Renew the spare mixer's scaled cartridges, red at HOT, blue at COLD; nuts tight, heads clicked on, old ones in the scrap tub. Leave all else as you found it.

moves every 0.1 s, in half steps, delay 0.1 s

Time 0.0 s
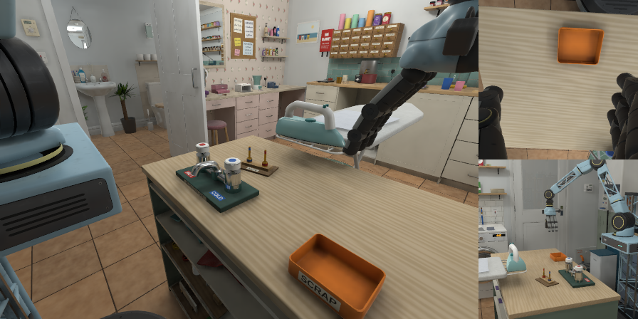C523 R561527320500600500434500575152t500408676i530590678m500590678r470590678e465396302

hold
R489502511500502500500t500503500i500497500m500497500r500497500
R473504530500506500500t500507500i500493500m500493500r500493500
R451508558500514500500t500510500i500490500m500490500r500490500
R431512580500522500500t500510499i500490499m500490499r500490499
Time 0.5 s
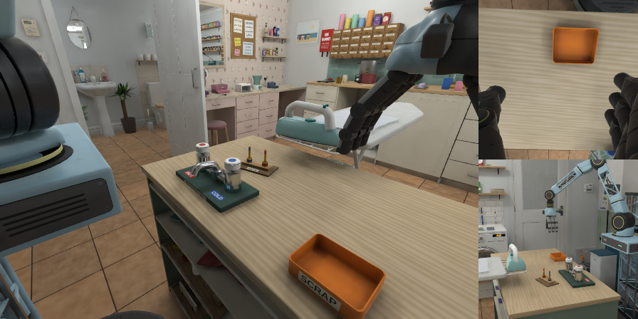C523 R558528324500600500437500578148t500413677i530584679m500584679r470584679e464395304

R416514596500530500500t500509499i500490499m500490499r500490499
R412514601500534500500t500507500i500490500m500490500r500490500
R410516602500538500500t500507500i500490500m500490500r500490500
R410516602502542501500t500507500i500489500m500489500r500489500
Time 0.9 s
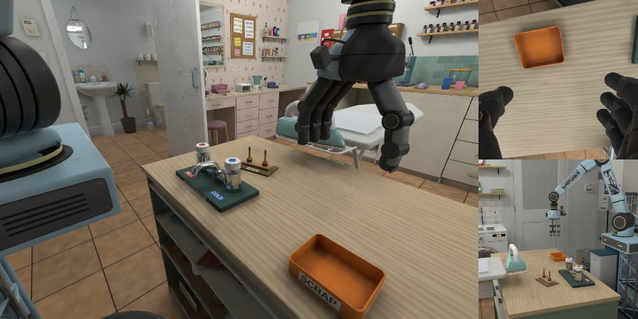C523 R538532347501600499460501591122t500424676i530570678m500570678r470570678e454389317

R412516603502544501500t500507500i500495500m500495500r500495500
R412516601502546501500t500508499i500495500m500495500r500495500
R412516601501548503500t500506500i500499500m500499500r500499500
R411514600501550503500t500507501i500493500m500493500r500493500
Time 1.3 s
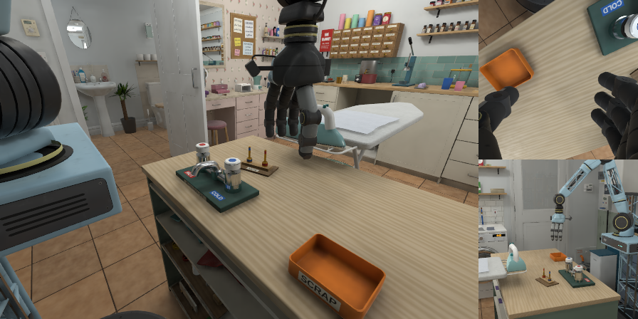C523 R520535369501600499493501600107t500433676i530563678m500563678r470563678e447386327

R412516601502550501500t500498500i500499500m500499500r500499500
R415516600502550501500t500501499
R416516598502548501500t500502499
R416516596502546501500e497502533
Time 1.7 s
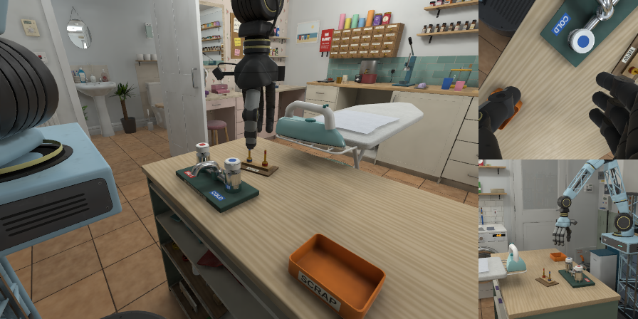C523 R504538387501600499525501597104t500434676i530561678m500561678r470561678e444386333

R416514596502544501500
R417514594502542501500
R418514592502540501500
R418516592504538501500
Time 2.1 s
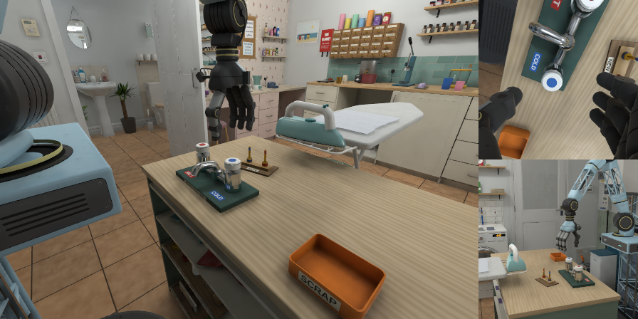C523 R486542408501600499554500584102t500436676i530561678m500561678r470561678e443386342

R420516593504536501500
R419514595502532501500
R420514593501528503500
R434512575502520501500
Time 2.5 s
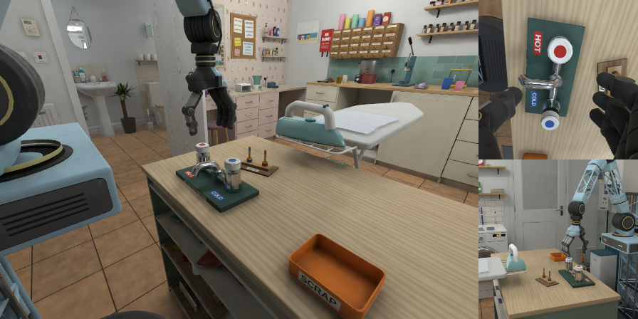C523 R469545428501600499573500568102t500436676i530561678m500561678r470561678e443389354

R453508552502514501500
R476504527
R494502509
hold
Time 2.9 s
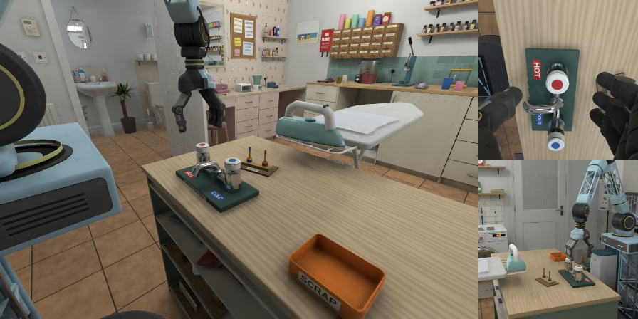C523 R460546437500600500579500561102t500436676i530561678m500561678r470561678e443391362

hold
R501516492500498500500t500503500i500498500m500498500r500498500
R504536484500496500500t500506500i500495500m500495500r500495500
R505550483t500509500i500491500m500491500r500491500
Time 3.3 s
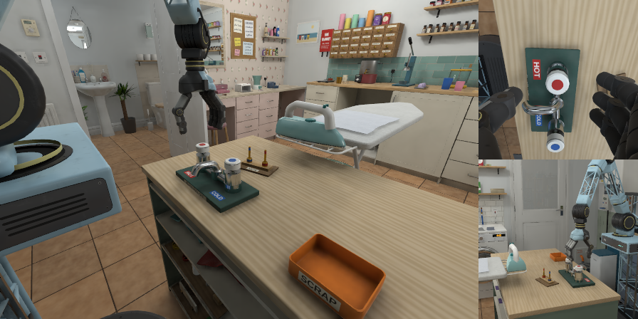C523 R461550436500600500578500562098t500438676i530560678m500560678r470560678e444392363

R503552488t500511500i500489500m500489500r500489500e529520525
R500556494i500489500m500489500r500489500
R499558497t500506500i500489500m500489500r500489500
R498548499t500505500i500489500m500489500r500489500
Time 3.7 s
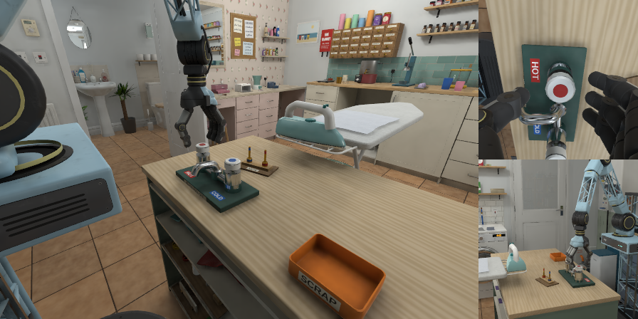C523 R461562434500600500578500563075t500448676i530547678m500547678r470547678e450397370

R500534500t500508500i500488500m500488500r500488500
R500516500t500510500i500488500m500488500r500488500
Rt500512500i500488500m500488500r500488500
Rt500512500i500488500m500501500r500488500
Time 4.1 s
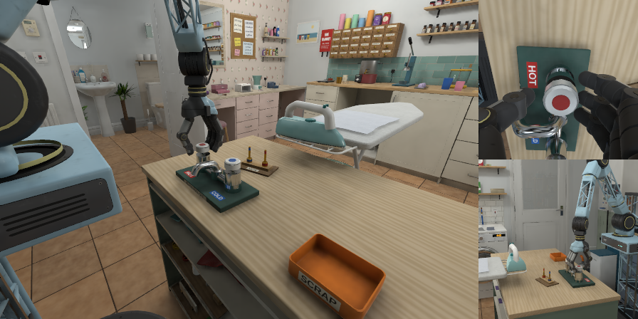C523 R461566434500600500578500563056t500457676i530533678m500536679r470533678e452399374

R499500497500498500500t500512500i500495500r500495500
Rt500512500i500495500r500495500
Rt500502499i500499499m500496499r500499499
Rt500511496i500492498m500488498r500492498
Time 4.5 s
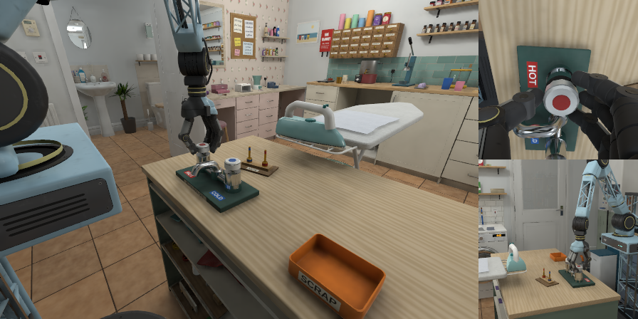C523 R461567434500600500577500563047t500468676i530525678m500539678r470525678e451399374

Rt500525490i500486495m500480496r500486495
Rt500533485i500483494m500476494r500483494
hold
Rt500534485i500487497m500471493r500491498
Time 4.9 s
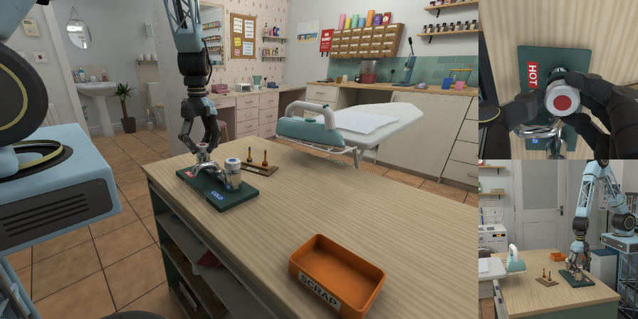C523 R461567434500600500577500563043t500471674i530517675m500538678r470513673e451399374

Rt500533485
R502496501i500489497r500494499
R502488501t500531486
R502478501t500530488i500491497m500473493r500496499
R502466501t500528489
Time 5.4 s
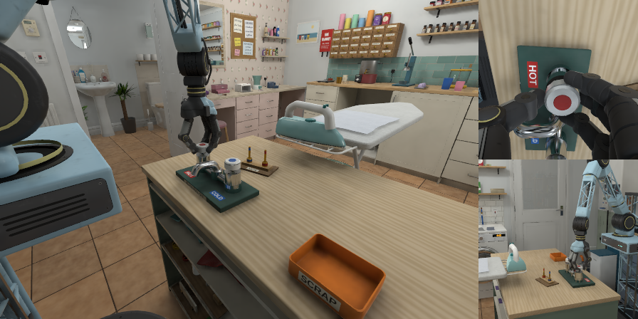C523 R461566434501600500577499563043t500472674i530516676m500538679r470512674e451399373

R501466503t500526490i500492497m500473493r500497499
R500460506t500525490m500474493
R497456514t500524491r500498499
R491470533i500493497m500475493
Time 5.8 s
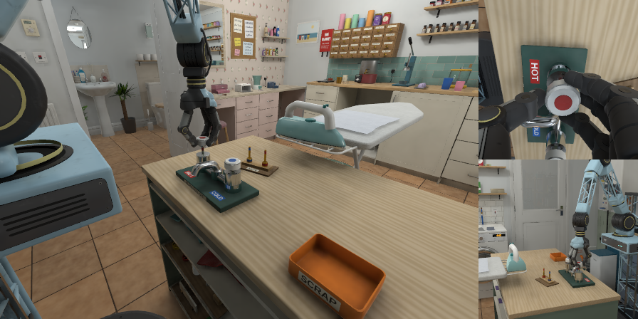C523 R461559435500600500577500563043t500472674i530516676m500538679r470512675e448395368

R484492556t500523491
R481518570
R481534570
R481552564
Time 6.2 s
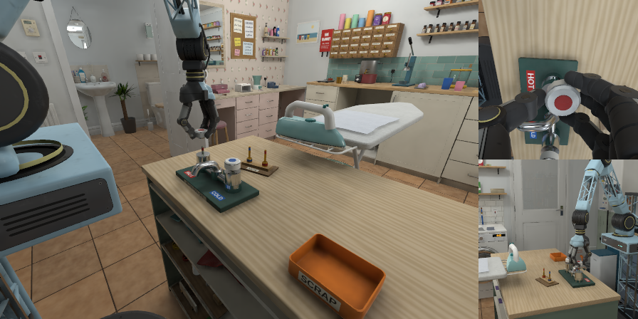C523 R458557445500600500577500563043t500472674i530517676m500538679r470513675e448397373

R483568558
R484588556
R485600554
R489590539e513562576
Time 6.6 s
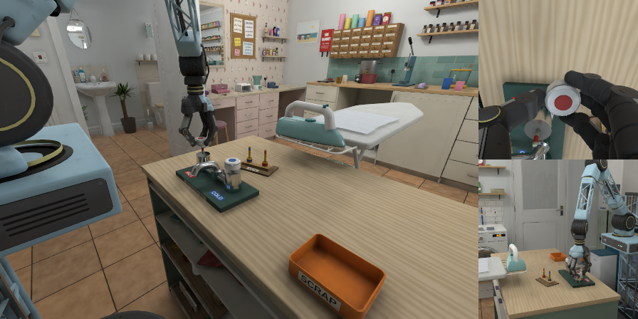C523 R455573459500600499577501563043t500472674i530517676m500538679r470513675e452412395

R492570520
R498546506
R500530500
R500514500
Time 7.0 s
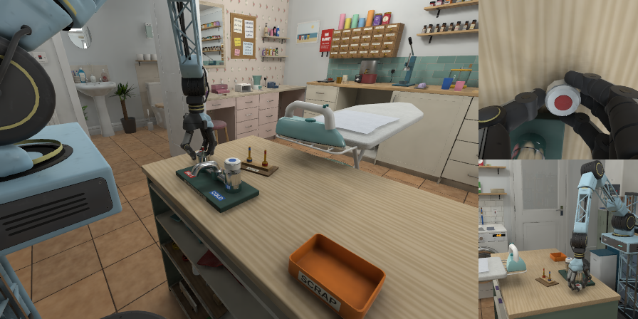C523 R453587464500600499577500563043t500472674i530517676m500538679r470513675e453420403

hold
Rt500524491i500492497m500474493r500496499
hold
Rt500518494i500494498m500480495r500497499
R500502500t500506499i500498500m500493499r500499500
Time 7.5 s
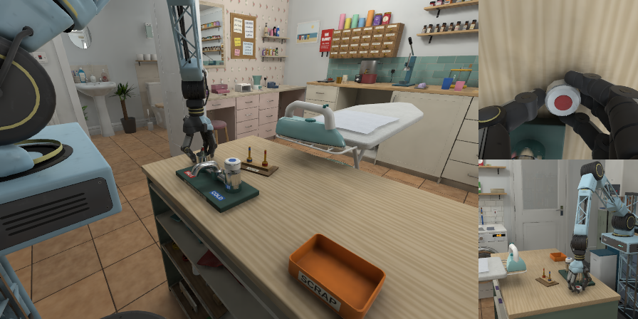C523 R453588464500600500577500563043t500472674i530517676m500538679r470512675e453420404

Rt500499500i500501500m500501500r500501500
R500502500
Rt500500499i500501500m500501500r500502500
Rt500500499i500502500
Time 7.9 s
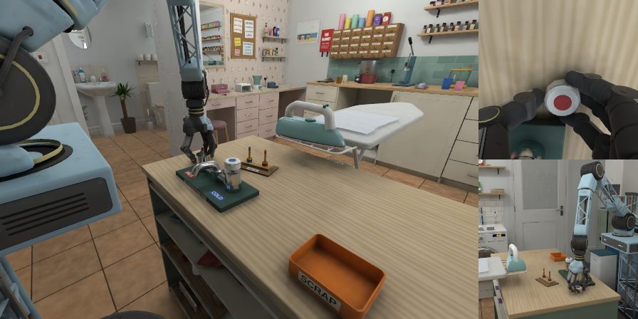C523 R453589464500600500577500563047t500469675i530517676m500540679r470513675e453420404

R501498498t500498500i500504500m500503500r500505501
R501482498t500493501i500512501m500506500r500514502
R500462500t500488501i500522502m500510499r500526503
R501448498t500486501i500528501m500512499r500531502
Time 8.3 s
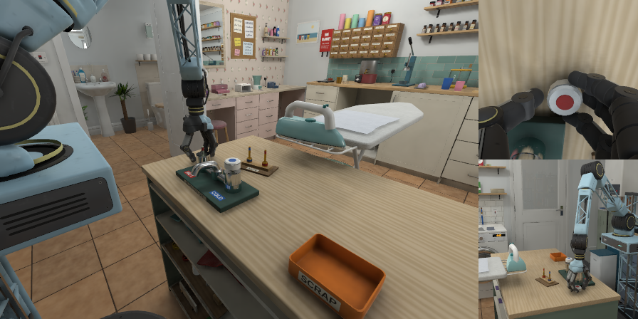C523 R453586463500600500577500563056t500466675i530525677m500545679r470521676e453419403

R504444491t500486501i500520501m500511499r500524501
R507440477t500487500i500512500m500509499r500514500
R511432461t500487500i500508500m500508500r500509500
R516426448t500489500i500507500m500507500r500507500
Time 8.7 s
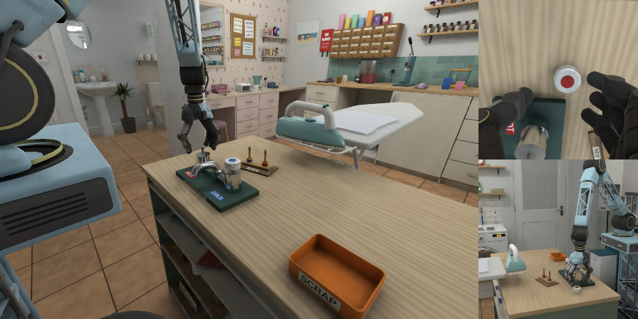C523 R454574460500600500577500563084t500450676i530549678m500557678r470549677e452412395

R518428438t500494500m500504500
R521438437t500498500m500501500
R519452441m500499500
R518474445m500498500
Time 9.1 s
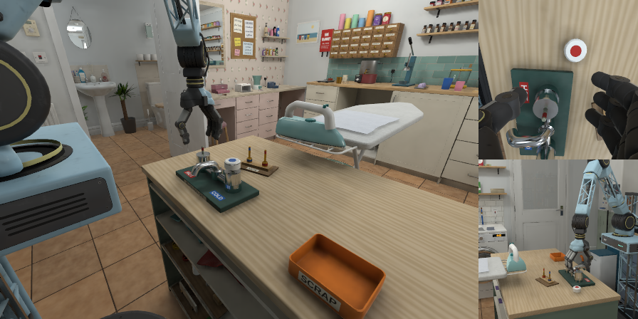C523 R458559446500600501577499563096t500443676i530554678m500562678r470554677e449398375

R517490447m500497500e504484458
R516500450m500497500
R514504458m500497500
R505504476m500497500
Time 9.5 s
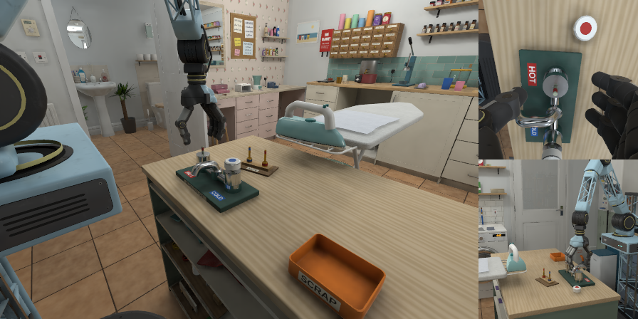C523 R461558437500600500577500563093t500443676i530554678m500559678r470554677e449396369

R501502492m500496500
hold
hold
R500522500t500502500i500498500m500498500r500498500
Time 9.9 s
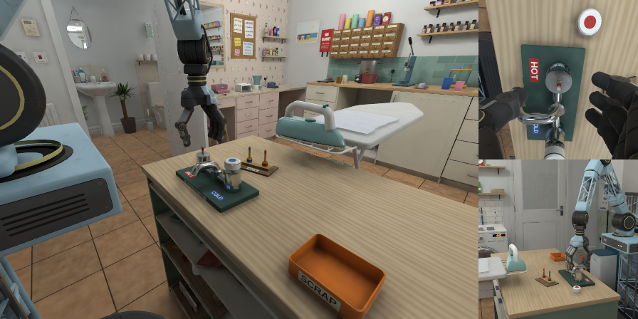C523 R462558435500600500577500563089t500443676i530554678m500556678r470554677e449395368

R502548501t500505500i500495500m500495500r500494500
R502566501t500509500i500491500m500492500r500491500
R499566502t500511500i500489500m500490500r500489500
R498554499t500512500i500489500m500489500r500489500
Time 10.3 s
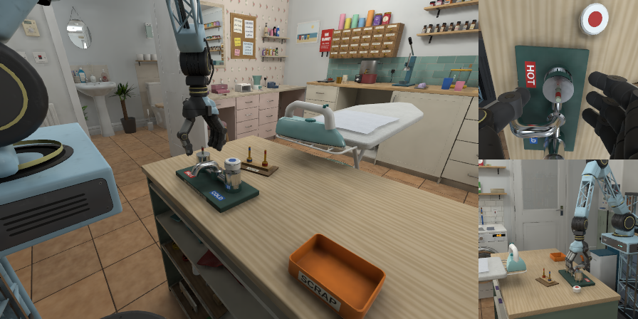C523 R462568435500600500577500563078t500449676i530548678m500550678r470548677e452399374

R500538500t500512500i500489500m500488500r500488500
R501520498t500512500i500488500m500488500r500489500
Rt500501500i500499500m500499500r500500501
Rt500504499i500498500m500498500r500499500
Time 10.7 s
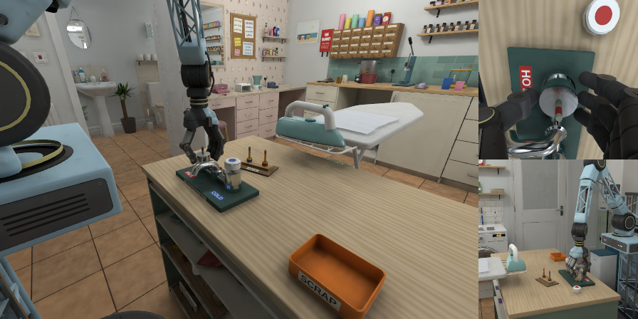C523 R462576435500600500577500563051t500462676i530535678m500536678r470535678e455404381

Rt500509498i500496499m500496499r500496499
Rt500513497i500492499m500492499r500492499
hold
R502496501t500510498i500495499m500492499r500495499
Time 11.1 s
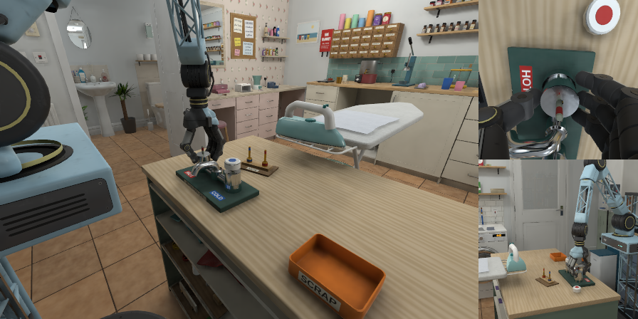C523 R462575435500600500577500563046t500466675i530531677m500536678r470531677e454404381

R501480503m500491498
R501462503i500497500m500490499r500497500
R502448501t500510498
R502442501
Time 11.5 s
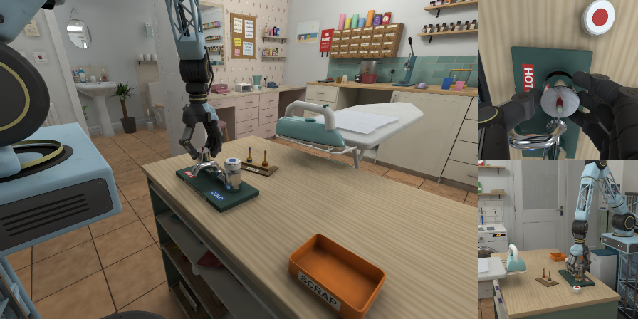C523 R462570435500600500577500563046t500467675i530527677m500536678r470527677e453402378

R502432501m500490498
R497424501t500508499m500490498
R488438504t500505499i500501500m500491498r500501500
R472460510t500503500i500502501m500492499r500502501
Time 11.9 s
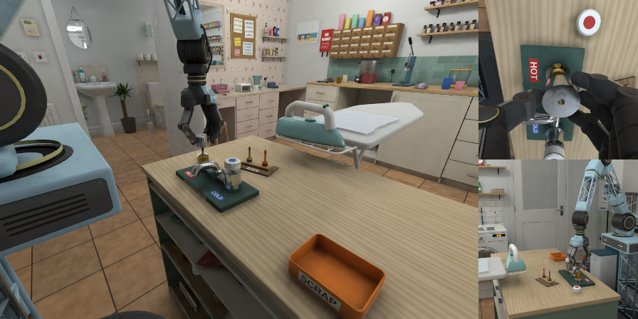C523 R461556435500600500577499563046t500468675i530526677m500537679r470526677e448395368

R446490522t500502500i500503501m500493499r500503501e484498507
R423510530t500501500
R416524531i500502500r500502500
R422532529t500501500m500494499
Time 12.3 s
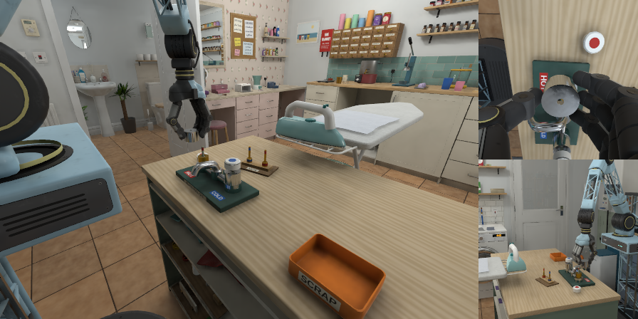C523 R447556441500600500577500563047t500466676i530528678m500537679r470529678e442394371

R429554526
R434576525i500501500m500495499r500501500
R437592522t500502499
R445594519t500503499
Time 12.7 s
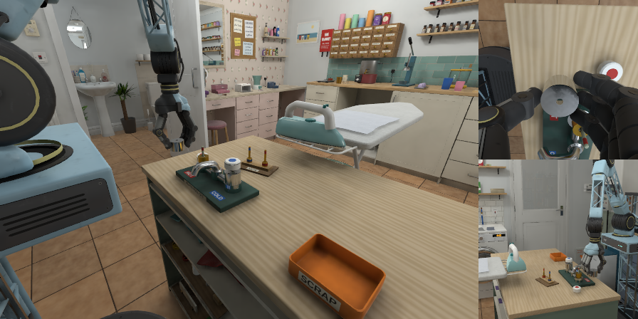C523 R433570446500600499577500563047t500465676i530530678m500536679r470530678e439402387

R463580511m500494499
R482562508t500505499i500499500m500493499r500499500
R495542502t500506499i500498500r500498500
R500526500
